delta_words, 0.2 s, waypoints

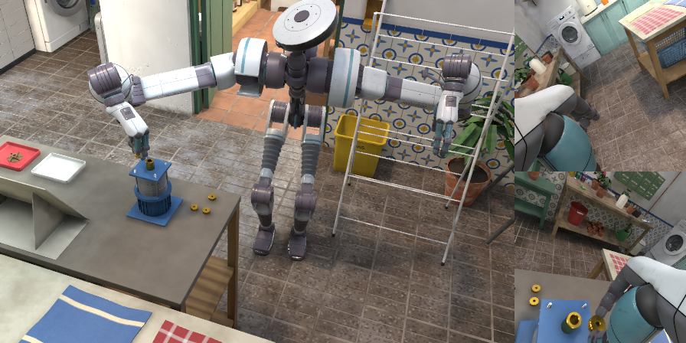R -343 990 1311, 1 100 0, 65 -1 -76, 11, tips 21 35 153, 23 77 155, 9 56 79. L 661 995 1447, 0 100 0, 17 0 98, 119, tips 21 14 152, 30 -130 154, 6 -130 154. Base. Camera 1253, 2 63 78, 100 -4 0

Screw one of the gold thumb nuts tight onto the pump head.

R left 21 down 26 near 11 ccw 9 tipleft 1 close 11t501514496i502487495m500500500 L right 0 B500500500
